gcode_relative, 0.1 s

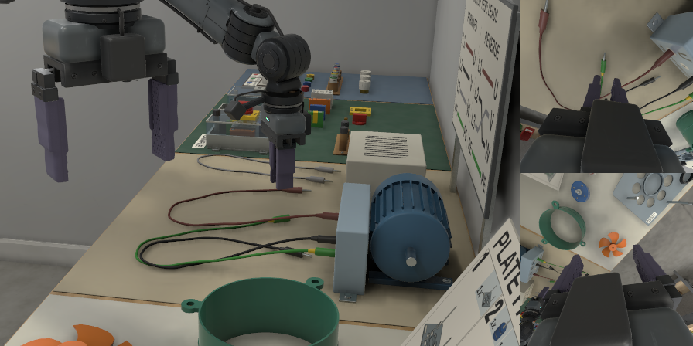R 340 -280 302, 0 0 -100, -42 -91 0, 94. L 242 252 86, 1 1 -100, 72 -70 0, 23. Base. Camera 754 -745 513, -46 82 -35, 87 49 1

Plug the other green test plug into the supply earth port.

T2 G91 G1 X-1.1 Y0.5 Z-0.3 A0.1 B-0.1 C0.5 S22.9
